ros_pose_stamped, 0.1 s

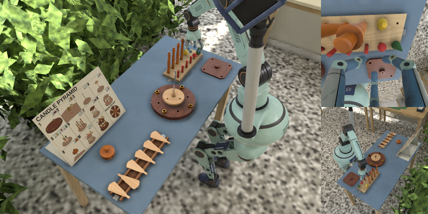R 390 -229 124, -14 -8 -99, -53 -83 15, 43, tips 0 -29 146, 25 15 147, -26 15 146. Base. Camera -169 1067 1186, 34 -55 -76, -84 -54 1
pose: {position: {x: 0.3902, y: -0.2294, z: 0.1237}, orientation: {x: 0.956, y: -0.282, z: -0.057, w: 0.059}}
gripper: {position: 0.0430}
thumb: {thumb_x: 0.0000, thumb_y: -0.0295, thumb_z: 0.1464}
index: {index_x: 0.0253, index_y: 0.0148, index_z: 0.1466}
middle: {middle_x: -0.0260, middle_y: 0.0145, middle_z: 0.1463}
base: {forward: 0.0000, left: 0.0000, turn_left: 0.000}

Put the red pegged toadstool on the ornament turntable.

pose: {position: {x: 0.3991, y: -0.2582, z: 0.0987}, orientation: {x: 0.960, y: -0.264, z: -0.026, w: 0.086}}
gripper: {position: 0.0431}
thumb: {thumb_x: 0.0000, thumb_y: -0.0293, thumb_z: 0.1460}
middle: {middle_x: -0.0260, middle_y: 0.0145, middle_z: 0.1462}
